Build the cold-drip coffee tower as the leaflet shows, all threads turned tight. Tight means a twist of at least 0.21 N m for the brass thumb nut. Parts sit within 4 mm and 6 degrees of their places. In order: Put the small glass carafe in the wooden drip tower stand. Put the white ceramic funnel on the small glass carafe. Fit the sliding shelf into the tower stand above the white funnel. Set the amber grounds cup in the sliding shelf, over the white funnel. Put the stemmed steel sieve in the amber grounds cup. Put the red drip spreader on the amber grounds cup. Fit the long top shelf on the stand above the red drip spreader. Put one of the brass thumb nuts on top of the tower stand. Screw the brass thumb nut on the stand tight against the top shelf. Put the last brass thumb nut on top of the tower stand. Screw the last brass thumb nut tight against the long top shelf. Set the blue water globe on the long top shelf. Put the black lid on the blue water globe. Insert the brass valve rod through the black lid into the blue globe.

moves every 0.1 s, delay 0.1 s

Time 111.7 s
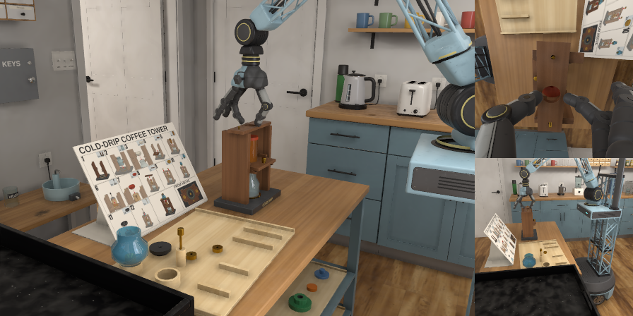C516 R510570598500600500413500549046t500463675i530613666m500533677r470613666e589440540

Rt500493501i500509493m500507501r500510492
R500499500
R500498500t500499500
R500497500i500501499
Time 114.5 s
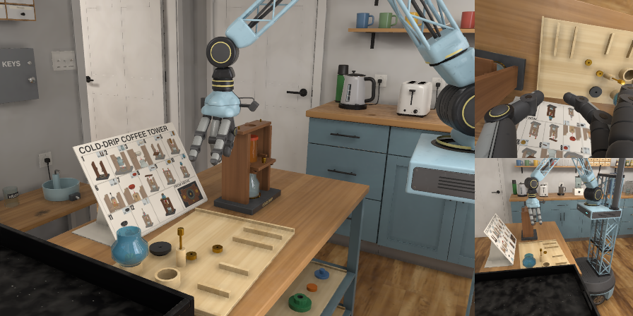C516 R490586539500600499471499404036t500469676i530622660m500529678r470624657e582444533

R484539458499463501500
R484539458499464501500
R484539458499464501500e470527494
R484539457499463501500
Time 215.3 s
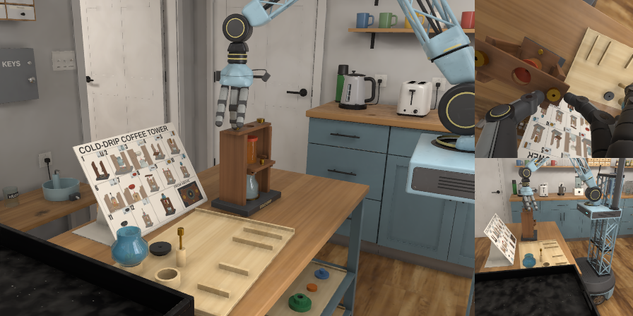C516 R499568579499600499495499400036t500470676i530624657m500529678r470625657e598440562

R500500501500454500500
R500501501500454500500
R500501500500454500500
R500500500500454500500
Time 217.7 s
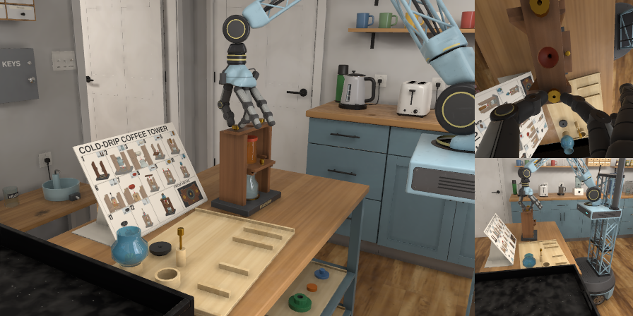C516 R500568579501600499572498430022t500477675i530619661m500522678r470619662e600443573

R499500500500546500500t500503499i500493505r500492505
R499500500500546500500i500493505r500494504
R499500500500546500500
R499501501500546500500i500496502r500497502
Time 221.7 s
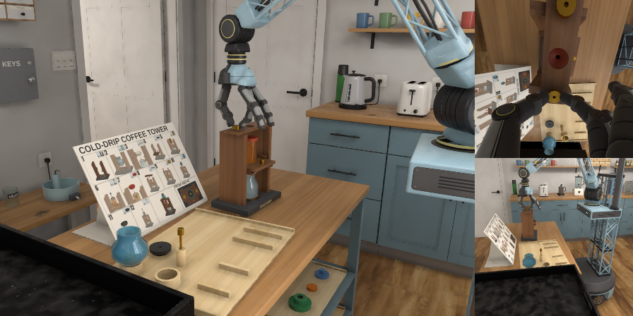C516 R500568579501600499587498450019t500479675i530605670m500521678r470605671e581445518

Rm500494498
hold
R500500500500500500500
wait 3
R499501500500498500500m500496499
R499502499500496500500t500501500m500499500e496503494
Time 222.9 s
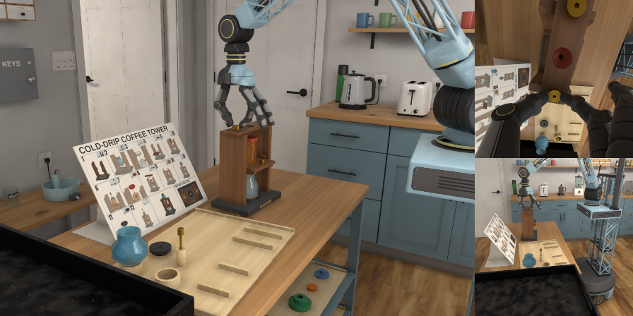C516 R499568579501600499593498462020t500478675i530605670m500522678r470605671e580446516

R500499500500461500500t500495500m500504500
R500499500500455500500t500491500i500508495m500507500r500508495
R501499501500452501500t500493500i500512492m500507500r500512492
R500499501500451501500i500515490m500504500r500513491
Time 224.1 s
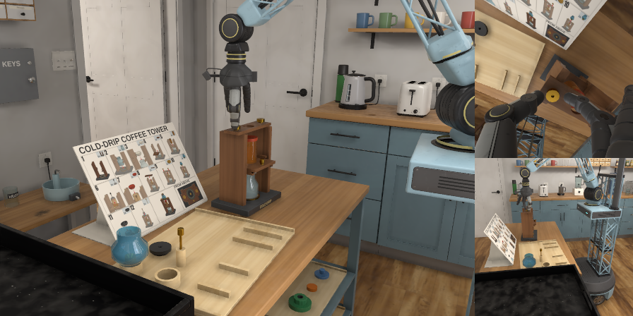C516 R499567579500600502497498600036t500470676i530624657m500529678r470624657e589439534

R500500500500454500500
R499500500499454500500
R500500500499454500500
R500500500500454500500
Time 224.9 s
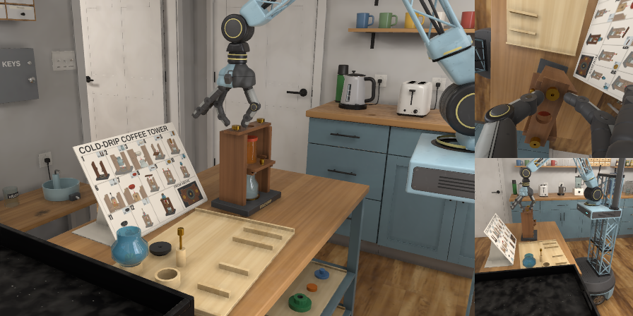C516 R499568579499600501405499532036t500470676i530624657m500529678r470624657e593438545

hold
hold
hold
R500500499t500502500m500498500
R501500498500501500500t500504500m500496500
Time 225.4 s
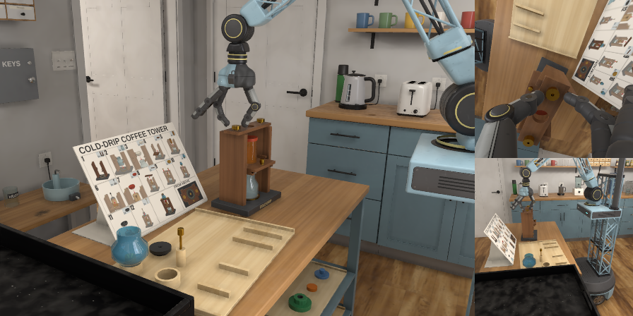C516 R499568579499600501402499520036t500470676i530624657m500529678r470624657e593438546

R501500498
R501499498500502500500t500504500m500496500
Rt500504500m500496500
R500500500500503500500t500504500m500496500
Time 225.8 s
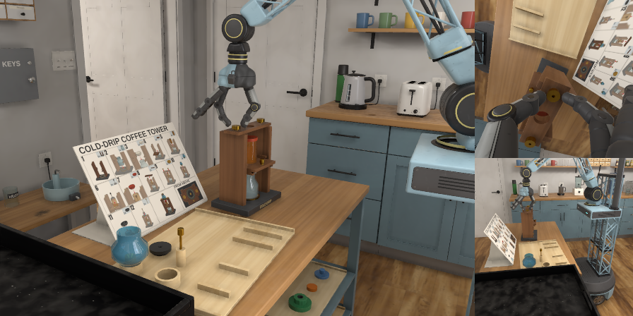C516 R499568578499600501403499522028t500474675i530624657m500525678r470624657e594438546

R500500500500505500500t500504500m500496500
R500500500500506500500t500504500m500496500
R500500500500509500500t500504500m500496500
R500500500500514500500t500504500m500496500
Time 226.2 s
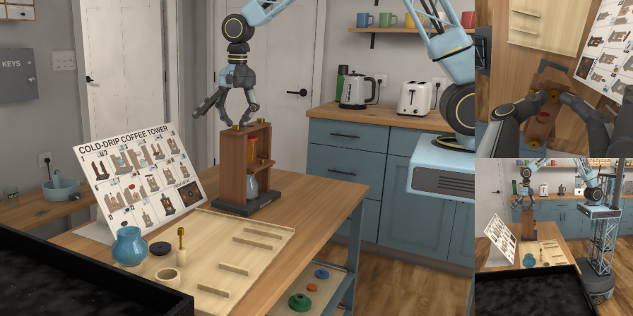C516 R499568578499600501404499530020t500478675i530624657m500521678r470624657e593438545

R500500500500526500500t500503499m500494498r500500501
R500500500500537500500t500504499i500497503m500493498r500497503
R500500500500534500500t500505498i500496503m500492497r500495504
R501501500500527500500t500504499r500494505
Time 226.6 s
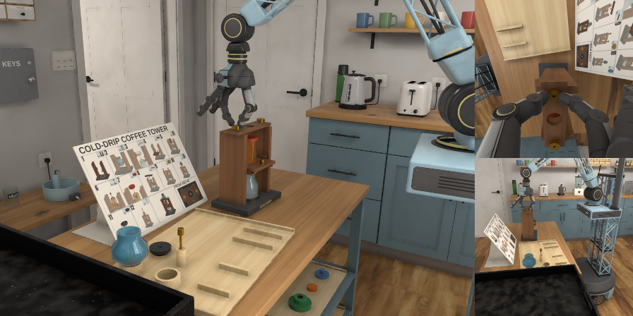C516 R499567578499600501424499565015t500480675i530623658m500518677r470623658e592438542

R501501500500522500500i500498502r500495504
R501502500500521500500t500503499i500496503m500494498r500496503
R501502499500521500500t500503499i500495504m500493498r500496503
R502502500500522500500t500504499i500498502m500492498r500496503
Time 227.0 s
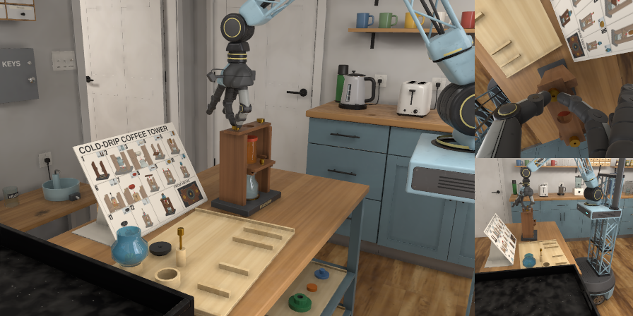C516 R499567578499600502450498587010t500483674i530619662m500516676r470617663e592438539

R502502500500522499500i500502498m500490497
R501502499499521499500t500504498m500489496r500497502
R501502499499521499500i500503498m500488496r500497502e495502491
R502502499500521500500t500504498m500488495r500497502
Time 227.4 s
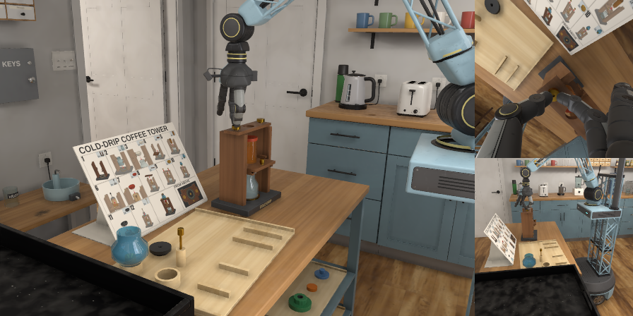C516 R499567579500600502480498598006t500486673i530613666m500515677r470613666e590439537

R502502498500521500500i500503497m500487495r500497502
R502502498500522499500t500505498m500486494
R502502498499522499500t500506498i500501499m500485494r500497502
R502502497499521499500m500484493
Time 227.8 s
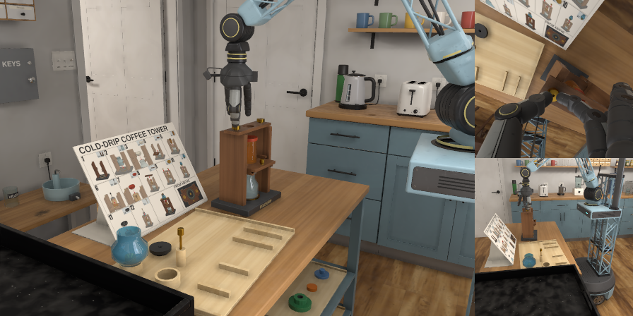C516 R499567579500600502512498599006t500486673i530612667m500515677r470610668e589439533

R502502498499521500500t500507497i500503498m500483492r500497502
R501502497500521499500t500508497m500481492r500497502
R501502497500521499500i500502498m500481491r500497502
R501502498499521499500t500509496m500479490r500497502
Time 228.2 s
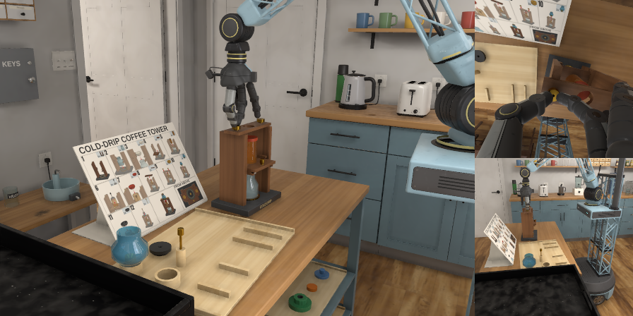C516 R499567579501600502543498590005t500486673i530613666m500515677r470607670e588440531

R501502498499522500500t500510496m500478490
R501502498500522500500t500511495i500496503m500477489r500497501
R501502498500522500500i500493504r500497501
R500502498500521499500t500512494m500475487r500497501
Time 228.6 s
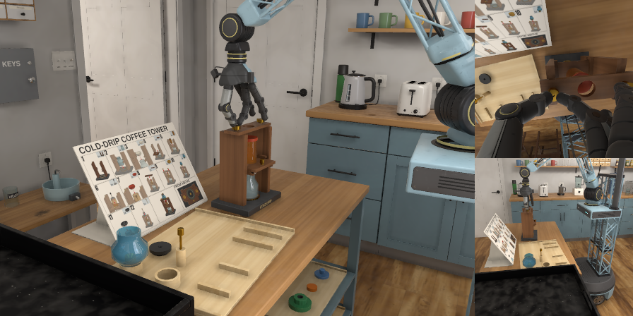C516 R500567579501600501569499572005t500486674i530612667m500514677r470604672e587441528

R500502498499521499500t500513494m500474487r500498501
R500502498499522500500i500494503m500473486r500498501
R500502498500522500500t500514493i500494503r500498502
R500502498500521500500t500515493i500494503m500471485r500497502
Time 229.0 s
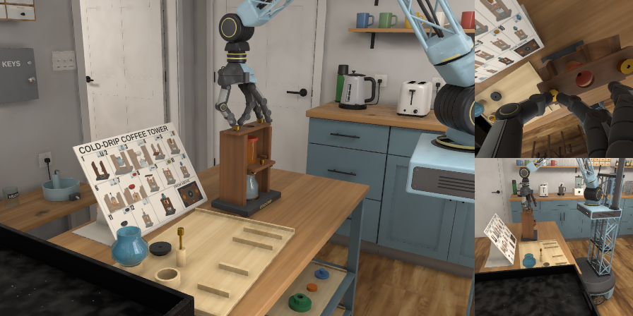C516 R500567579501600500586499551005t500486674i530605671m500515677r470602673e585442525

R500502498500516500500t500516492i500496502m500470484
R500502499500511500500i500497502m500469483r500497501
R500502499500508499500t500517491i500497502m500468482r500497501
R499502499500508499500
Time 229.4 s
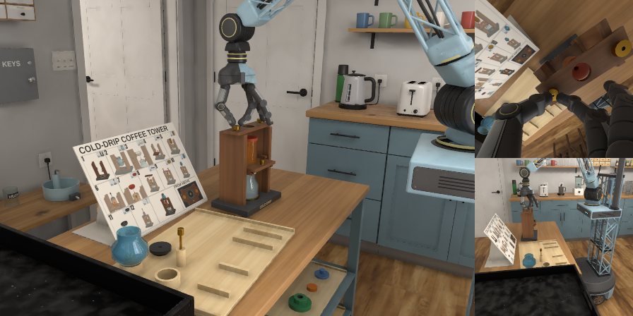C516 R500567578501600501596499528006t500485674i530599674m500514677r470598675e584442523

R500502500499508500500t500518491i500497501r500498501
R500502499499507500500
R500502499500507500500
R500502499500508500500
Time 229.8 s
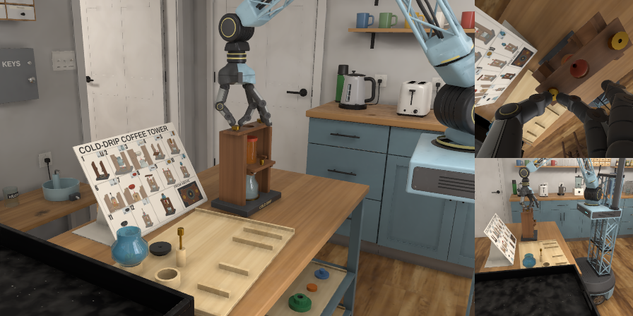C516 R500567578502600500598499518006t500485674i530595676m500514677r470596676e584443522

R500502500500508500500
R500502500500507500500
R500502500500507500500
R500502500500508500500i500499501m500468482r500499501
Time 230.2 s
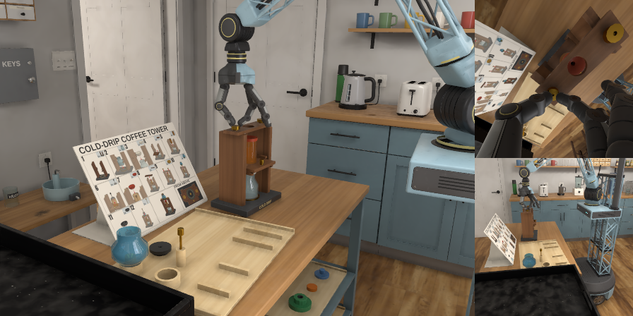C516 R500567578501600500600499508005t500486674i530595676m500514677r470596676e583443521

R500502500500514499500
R500502500500518499500
R500502500500516500500
R501502500500511500500
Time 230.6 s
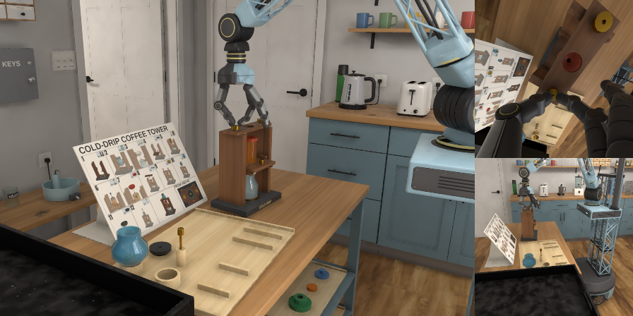C516 R500567578501600500599499487005t500486674i530595676m500514677r470595677e582444519

R500500500500499500500
hold
hold
hold
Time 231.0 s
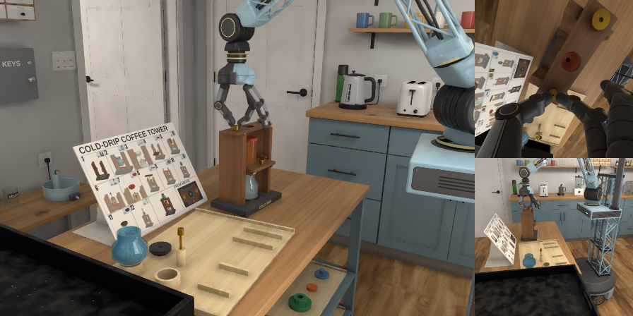C516 R500567578501600500599499486005t500485674i530595677m500514677r470595677e582444519

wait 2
R500499500t500513494i500506497m500476487r500505497
R500498500t500499499i500517491m500494496r500516491
Rt500486502i500521488m500511501r500523486
R500497501t500483502i500519487m500516502r500517489
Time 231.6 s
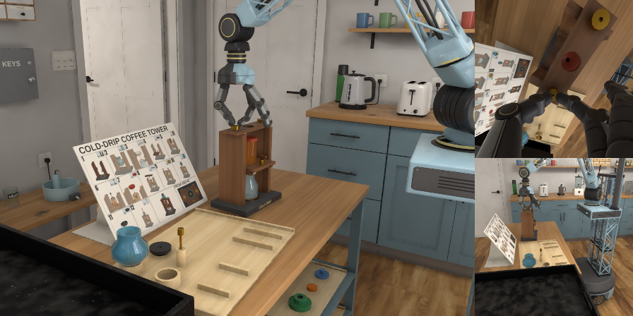C516 R500567578501600500599499486006t500485674i530605672m500513676r470604672e582444519

R500497501i500514490m500518502r500515488
Rt500492501i500511491m500509501r500510492
R500497500
R500491500m500499500
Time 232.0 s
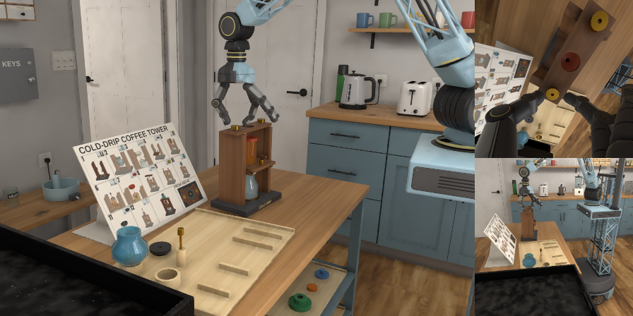C516 R500566578501600500599499486036t500470676i530623659m500529678r470623658e583444519

R500484500
R500482500
R500484499
R500491500
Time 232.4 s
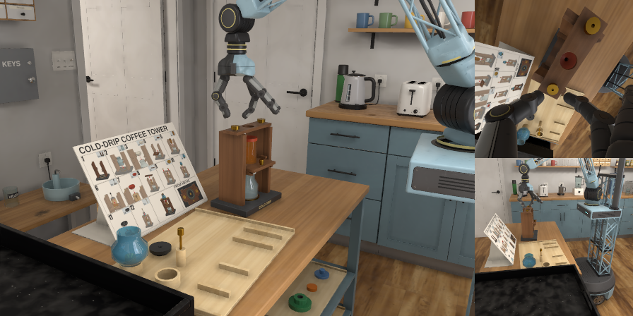C516 R500560578501600500599499486036t500469676i530625657m500528678r470624657e585442519

hold
hold
hold
R495504491502495500500t500498500m500502500
R489509481503490500500t500494500m500506500
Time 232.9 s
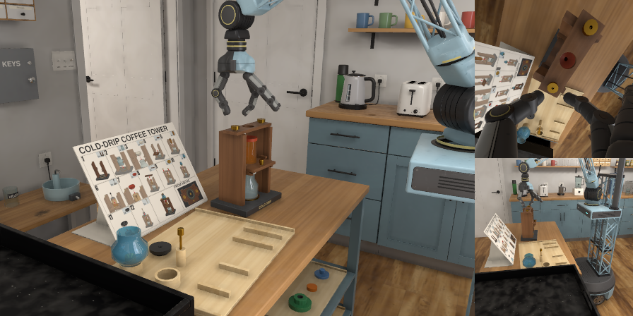C516 R500558578501600500599499486036t500469676i530625657m500528678r470624657e586441519

R482514469505485499500t500491500m500509500
R478517463507480500500t500489500m500511500
R475520457509477501500t500488500m500511500
R474521454509475502500t500488500m500512500
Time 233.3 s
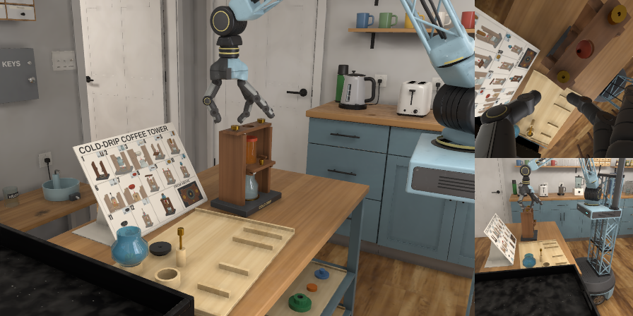C516 R493564567501600507600499507051t500462676i530625657m500536678r470624657e584443513

R473522453509475502500t500489500m500511500
R473522453509475503500t500492500
R473521453508475505500
R474521454508475506500
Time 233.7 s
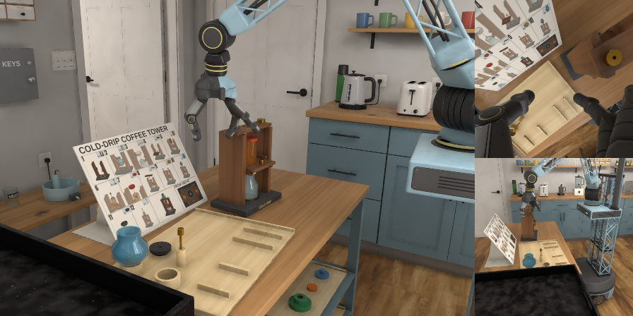C516 R483572550495598517593498538074t500451676i530625657m500548678r470624657e582447502

R474521455507475506500
R473522454507475506500
R473522455506475507500
R473521455505475508500
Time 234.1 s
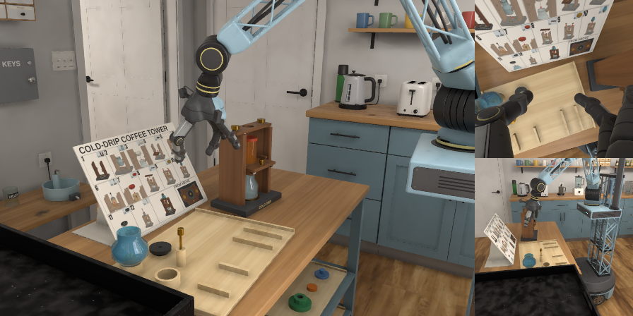C516 R471582528478595524569498572079t500448676i530625657m500550678r470624657e580451493

R474521456504475509500
R474522456503475510500
R474522457503475510500
R473522457502475509500
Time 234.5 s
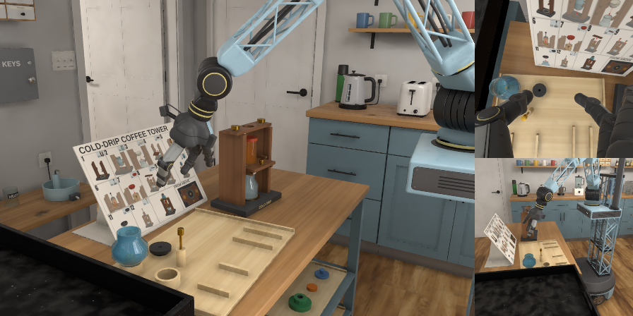C516 R461590510462590519543499590079t500448676i530625657m500550678r470624657e577456488

R473521457501474510500
R473521458500475510500
R475519462499477509500
R477517466498479508500
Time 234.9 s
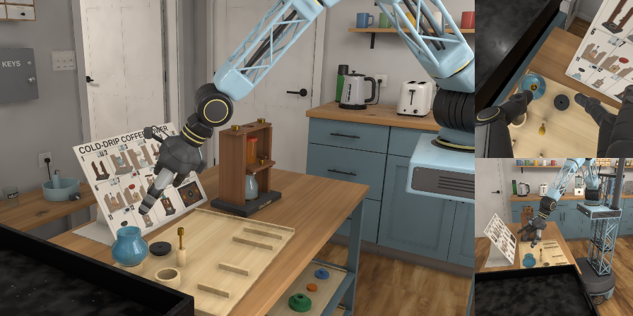C516 R449601488444583502502499600079t500448676i530625657m500550678r470624657e569461491

R482513475498484507500
R488508483498489505500
R494503491498494503500
R497501499
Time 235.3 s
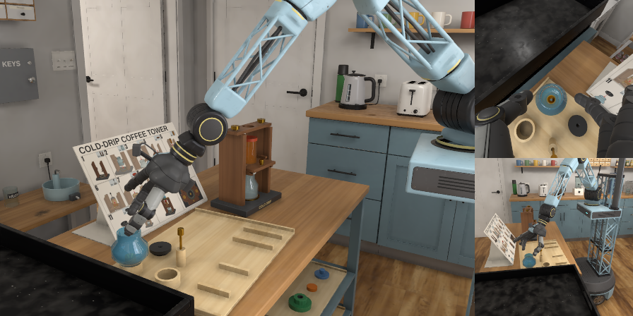C516 R442606477439578488480499598079t500448676i530625657m500550678r470624657e561467500

hold
hold
R500508501500500500500t500502500m500498500
R499516502t500505500m500495500
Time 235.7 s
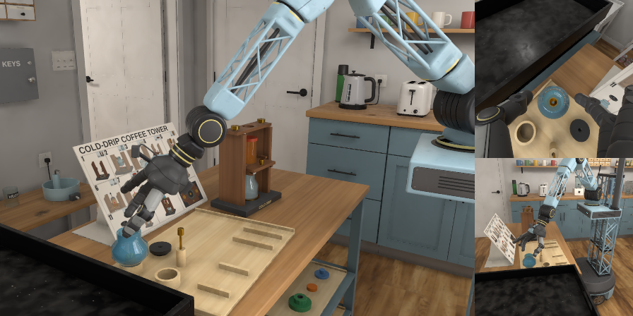C516 R441607475438577485477500597079t500448676i530625657m500550678r470624657e559468503

R499520501
R499517501t500505500m500495500
R500510501t500505500m500495500
R500503500t500505500m500495500
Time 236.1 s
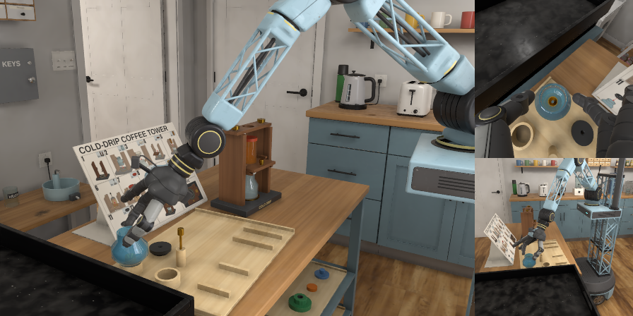C516 R440614475438577485477500597071t500452676i530625657m500546678r470624657e556472502

Rt500505500m500495500
Rt500505500m500495500
Rt500505500m500495500
Rt500505500m500495500
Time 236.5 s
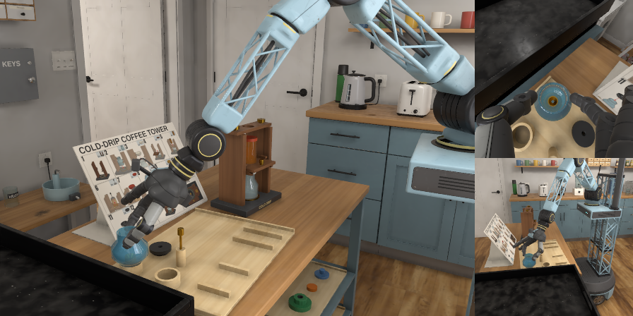C516 R440615475438577485477500597060t500457676i530625657m500540678r470624657e556473502

Rt500505500m500495500
Rt500505500m500495500
Rt500501500m500499500
Rt500508498i500497502m500488497r500497503
Rt500515496i500494505m500477493r500493506
